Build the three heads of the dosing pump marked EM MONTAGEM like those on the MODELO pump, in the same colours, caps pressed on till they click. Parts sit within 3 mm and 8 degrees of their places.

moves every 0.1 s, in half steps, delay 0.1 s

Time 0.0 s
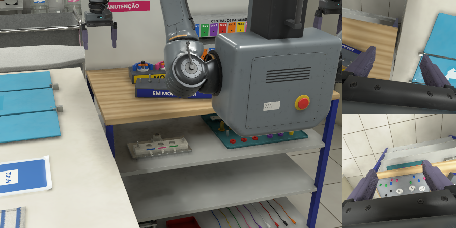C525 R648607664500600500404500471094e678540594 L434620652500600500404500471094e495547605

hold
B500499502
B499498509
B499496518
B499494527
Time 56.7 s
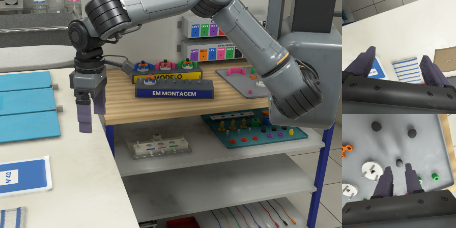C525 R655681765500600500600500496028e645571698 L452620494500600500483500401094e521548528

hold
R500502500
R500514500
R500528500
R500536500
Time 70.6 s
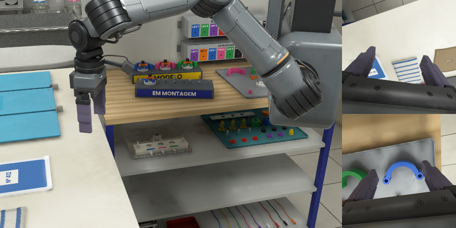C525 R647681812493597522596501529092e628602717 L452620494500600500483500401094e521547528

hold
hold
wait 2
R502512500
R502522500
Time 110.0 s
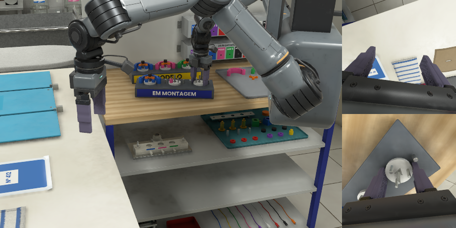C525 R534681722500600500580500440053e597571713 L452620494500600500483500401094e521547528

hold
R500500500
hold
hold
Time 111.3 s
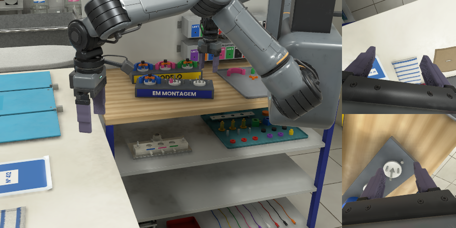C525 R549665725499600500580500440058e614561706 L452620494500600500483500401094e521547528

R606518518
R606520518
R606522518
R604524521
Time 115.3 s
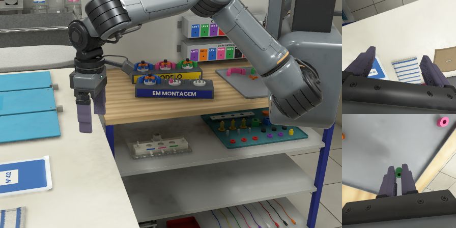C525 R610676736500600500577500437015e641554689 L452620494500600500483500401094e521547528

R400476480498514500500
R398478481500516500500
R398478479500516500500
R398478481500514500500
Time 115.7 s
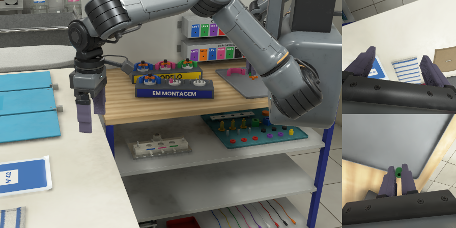C525 R588671731501600500570500428015e635555694 L452620494500600500483500401094e521547528

R398480481500514502500
R398480481500516502500
R398482481500516500500
R398488479500514500500e439522536
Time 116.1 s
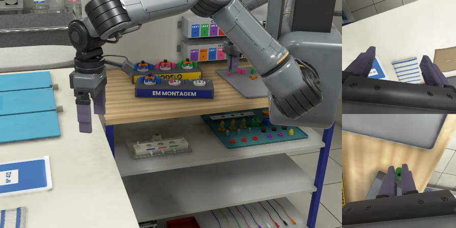C525 R568667727500600500562500421015e629558699 L452620494500600500483500401094e521547528

R396492479500514500500e435526537
R396496479498514500500e429530537
R398498481499514502500e423526530
R402500482500512502500e420518518
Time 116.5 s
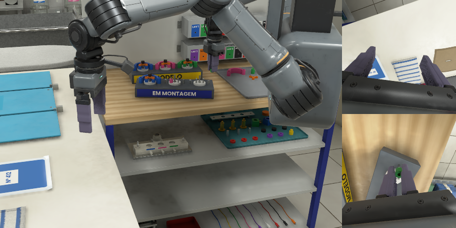C525 R542665722500600500552499414015e609565709 L452620494500600500483500401094e521547528

R424500484
R449500488500502500500
R476498494
hold
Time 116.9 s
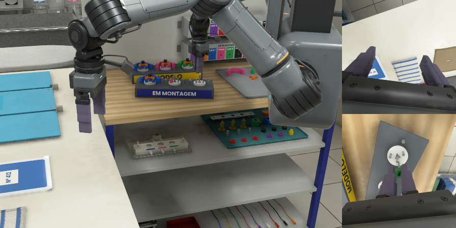C525 R530665720501600500549499413015e598566710 L452620494500600500483500401094e521547528

R500498500500500502500
R500500502
R500502502
R500514500
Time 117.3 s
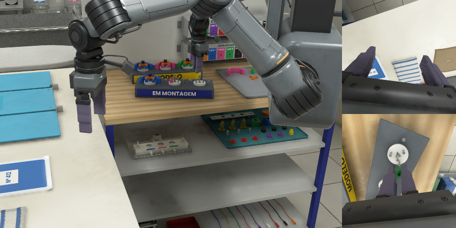C525 R530665720500600500549500413015e599566710 L452620494500600500483500401094e521547528

R502528500
R502530500
R502526500
R500524500
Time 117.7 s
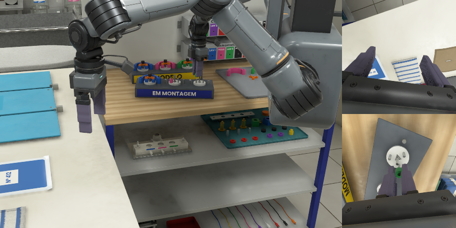C525 R531671720500600500549500413015e598569712 L452620494500600500483500401094e521547528

R500524500
R500526500
R500524500500500500510
R500514500500500500506
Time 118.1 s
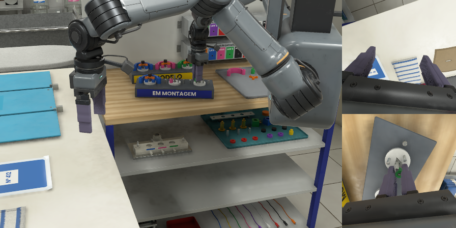C525 R531676720500600500549500413015e597571713 L452620494500600500483500401094e521547528

hold
hold
hold
hold
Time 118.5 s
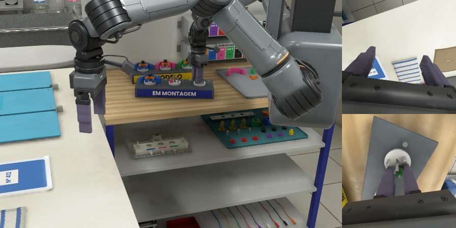C525 R531677720500600500549500413021e596572713 L452620494500600500483500401094e521547528

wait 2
R500482500
R502462500
R513442503
R531434507500496500506
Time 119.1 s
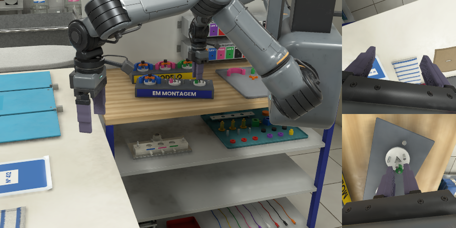C525 R532670720500600500549500413021e599569712 L452620494500600500483500401094e521547528

R562460515500490500500e562478486
R592496522500484498500e577484484
R607512522500482498500e581484479
R607512522500482500500e577478470
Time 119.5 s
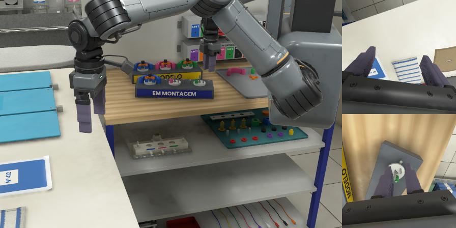C525 R549665724500600500558500418027e616564708 L452620494500600500483500401094e521547528

R605512523500482500500e569472464
R605514525500482498500
R605514525500482498500
R605514525500482500500
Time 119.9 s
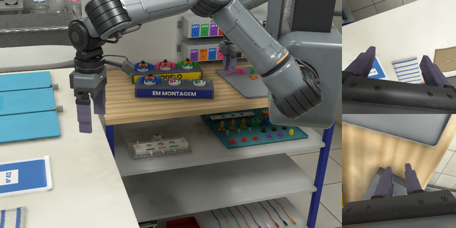C525 R573668729500600500569500427027e629559700 L452620494500600500483500401094e521547528

R605514523500482500500
R605514523500482500500
R603514525500482500500
R603514525502482500500
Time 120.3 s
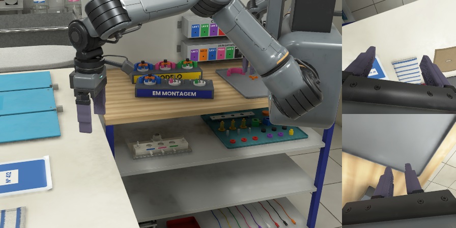C525 R593671734500600499577500436027e637556693 L452620494500600500483500401094e521547528

R605514523502480500500
R605514523500480498500
R603514525500482498500
R603514525500482500500
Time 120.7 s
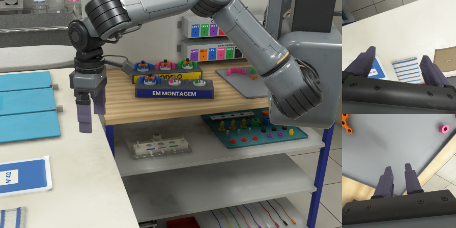C525 R619675740500600500586500450027e643554687 L452620494500600500483500401094e521547528

R605514523500482500500
R605514523502482500500
R603514525502482500500
R603514523500482500500
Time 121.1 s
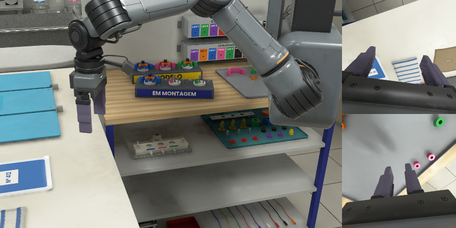C525 R639678744500600500592500460027e645555687 L452620494500600500483500401094e521547528

R603514523500484500500
R599514522500486500500
R577510517501492498500
R548508510501496498500
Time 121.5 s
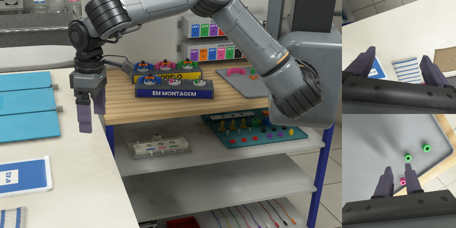C525 R661681749500600500596500471027e647560689 L452620494500600500483500401094e521547528

R522504505
hold
R500500500500500500500
hold
R500502500
R498512500
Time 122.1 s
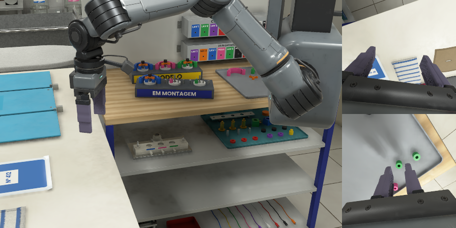C525 R666682750500600500596500473027e648562690 L452620494500600500483500401094e521547528

R498524500
R500532500
R502534500
R500528500
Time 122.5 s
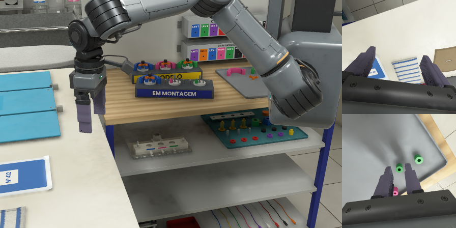C525 R666688750500600500596500472027e649566692 L452620494500600500483500401094e521547528

R498522500
hold
hold
R500500500500500500485
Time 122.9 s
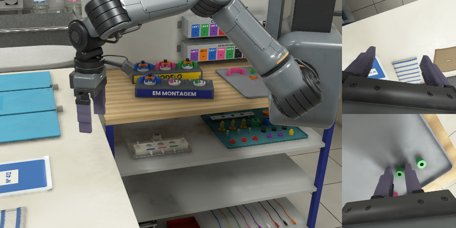C525 R666691750500600500596500472027e650568694 L452620494500600500483500401094e521547528

hold
hold
hold
hold
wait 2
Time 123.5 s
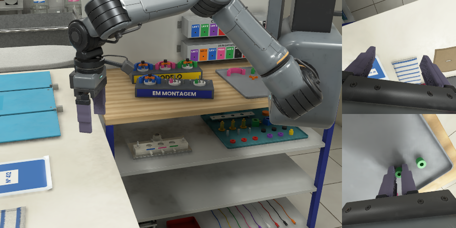C525 R665691750500600500596500472015e650568694 L452620494500600500483500401094e521547528

R500500500500500500496
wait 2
R500480500
R498460499
R479440499500494500500
R452432498500488500500
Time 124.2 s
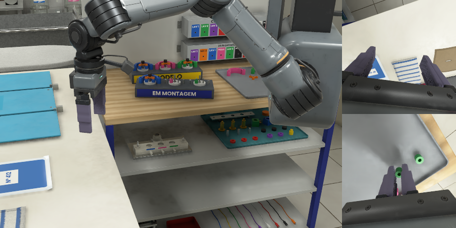C525 R664683750500600500597500474015e648563691 L452620494500600500483500401094e521547528

R422448493500478500500
R400474489498470500500
R391486485498468500500
R391488485500468502500
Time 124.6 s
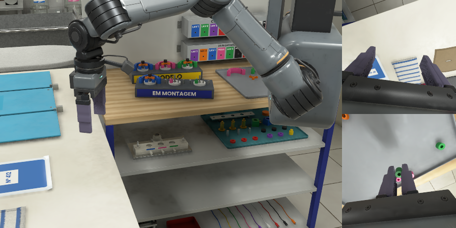C525 R643675748501600500600499494015e640553689 L452620494500600500483500401094e521547528

R393488484500468502500e474480496
R392488482498468500500e471484499
R392486480498468500500
R392486480500466500500
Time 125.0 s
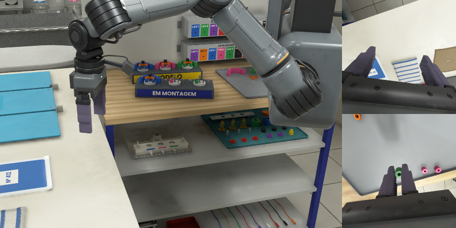C525 R619672744500600500598500519015e633549688 L452620494500600500483500401094e521548528

R393486478500466500500
R393486476500468502500
R393488476500468502500e480500511
R394488474498468500500e500518523
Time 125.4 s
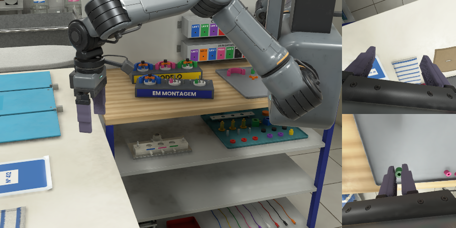C525 R596669739500600501590500543015e626547690 L452620494500600500483500401094e521547528

R394488472498468500500e510536532
R394486472500468500500e497534536
R393488470500466500500e471520532
R395490467500466500500
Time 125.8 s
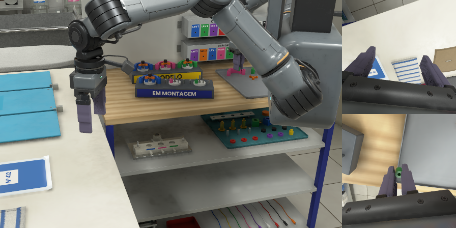C525 R572666732500600500576500565015e624553697 L452620494500600500483500401094e521547528

R394494465500468500500
R396496465500468500500
R396498465499470502500
R402500465499476502500
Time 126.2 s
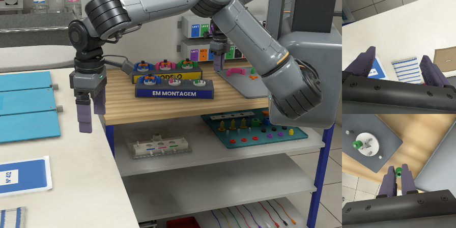C525 R549665725500600500559500581015e610556703 L452620494500600500483500401094e521547528

R424500470500484500500
R449500478500490500500
R475500490
hold
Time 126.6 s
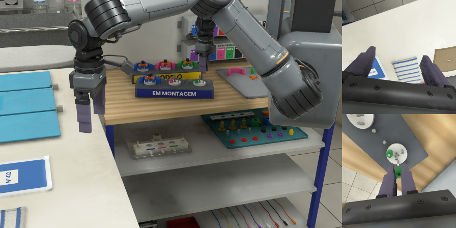C525 R537665720500600500551500586015e600557704 L452620494500600500483500401094e521547528

hold
hold
R500514500
R502528500
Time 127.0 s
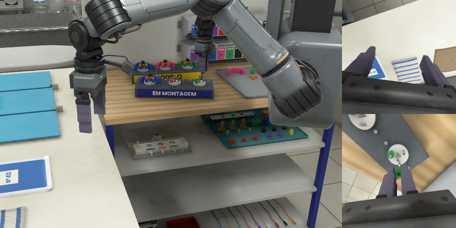C525 R537666720500600500551500586015e600558705 L452620494500600500483500401094e521547528

R502530500
R502526500
R500526500
R500526500
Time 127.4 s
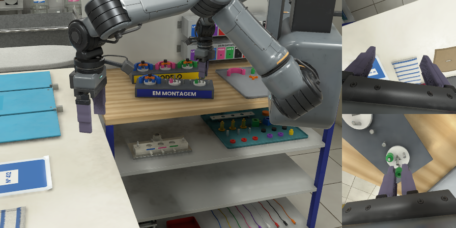C525 R537672720500600500551500586015e599560706 L452620494500600500483500401094e521547528

R500524500
R500522500500500500510
R502514500500500500506
hold
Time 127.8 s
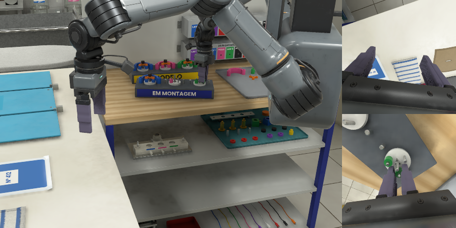C525 R537677720500600500551500586015e598563709 L452620494500600500483500401094e521547528

R500500500
hold
hold
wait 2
R500482500e501484489
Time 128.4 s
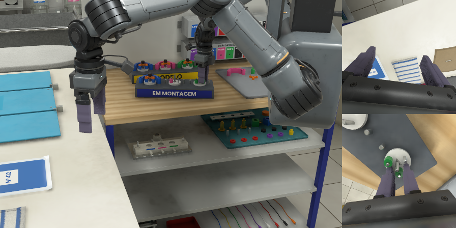C525 R537677720500600500551500586021e598563709 L452620494500600500483500401094e521547528

R502460501
R514442507500504500500
R534436512500508500506
R566462522500514500500
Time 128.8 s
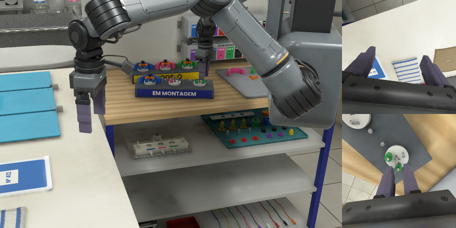C525 R539668721500600500553500585021e604557704 L452620494500600500483500401094e521547528

R593496532500520500500
R604512535500524500500
R605514533500524500500
R605514533500524498500e555488473
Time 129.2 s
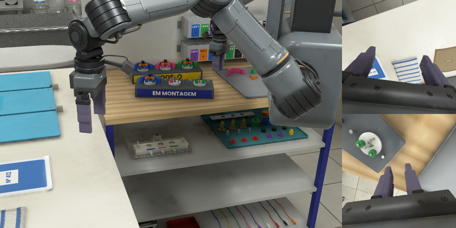C525 R557666726499600500564500577027e616555701 L452620494500600500483500401094e521547528

R607514530500524498500e548486471
R607514530500524500500
R606514528500524500500
R606514528502524500500
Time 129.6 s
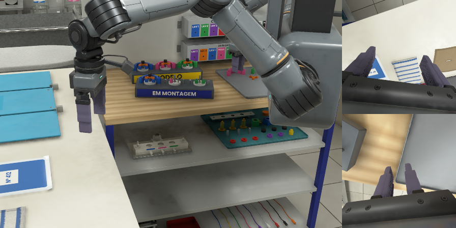C525 R583669734499600500578501562027e631553694 L452620494500600500483500401094e521547528

R606512526501524498500
R607514524500524498500
R607514524500524500500
R607514522500524500500
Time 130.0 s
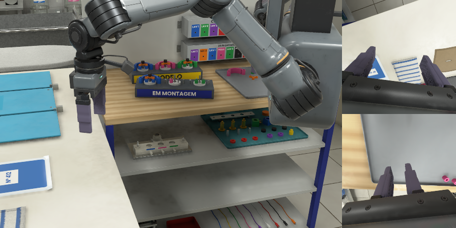C525 R607672740500600500589500546027e639553689 L452620494500600500483500401094e521547528

R609512522500524500500
R608514520500524500500
R608514518500524498500
R608514518501524498500
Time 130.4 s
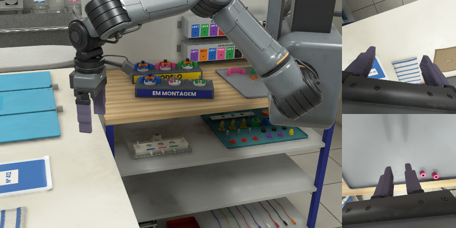C525 R631676744499600499596501529027e645556687 L452620494500600500483500401094e521547528

R607514516502524500500
R609514515500524500500
R611514513500524500500
R608514511502522500500
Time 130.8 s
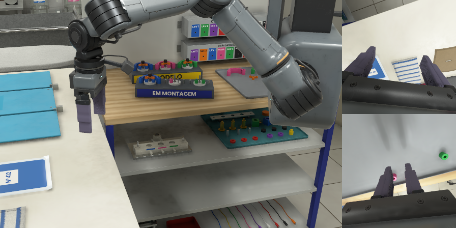C525 R652678747500600500599500513027e649559687 L452620494500600500483500401094e521547528

R604512510500518498500
R581510508500512498500e520530505
R551506505502506500500
R525504502
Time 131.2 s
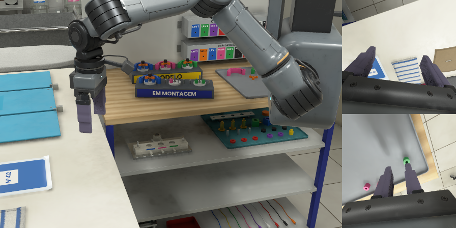C525 R675681750500600500600500499027e655567687 L452620494500600500483500401094e521547528

hold
hold
hold
R500512500
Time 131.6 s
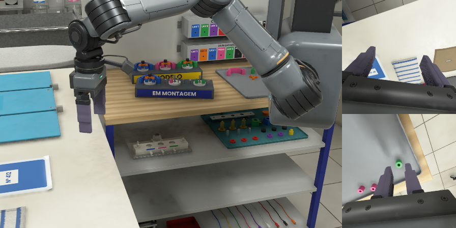C525 R677681750500600500600500499027e655567687 L452620494500600500483500401094e521547528

R500526500
R498532500
R500532500500502500500
R500530500
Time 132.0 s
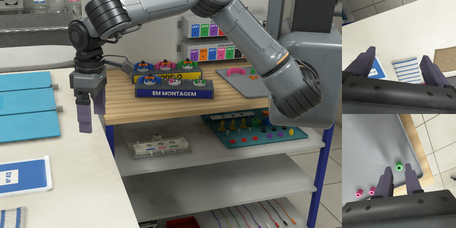C525 R677686750500600500600500499027e656570689 L452620494500600500483500401094e521547528

R500522500
R500510500
hold
R500500500
